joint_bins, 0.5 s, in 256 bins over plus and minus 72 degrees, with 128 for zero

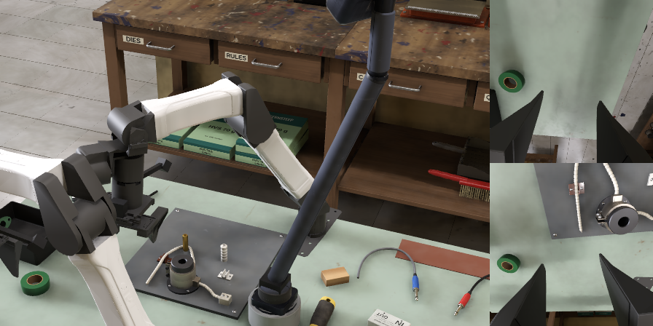R joints 60 34 57 82 89 -41, 284 44 932, 4 11 -99, -98 -20 -6, 75. L joints 1 22 74 81 90 2, 399 292 937, 5 0 -100, -1 100 -1, 75. Camera -495 1006 1822, 42 -75 -51, -87 -49 0

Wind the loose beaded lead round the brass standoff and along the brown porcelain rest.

done
